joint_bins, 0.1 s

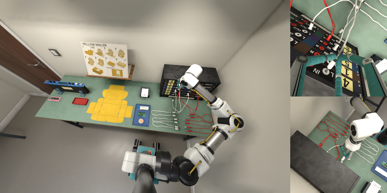R joints 100 48 -77 106 87 -97 -38, 645 -223 1128, 28 3 -96, -9 100 0, 1, tips 0 -13 199, 3 1 200, -4 2 201. Torso joints 354. Base. Camera 75 2 1863, 50 8 -86, 16 -99 0

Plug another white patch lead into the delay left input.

128 126 128 125 127 128 126 4 128 128 128 128 128 128 128 128 128 128 128 128 128
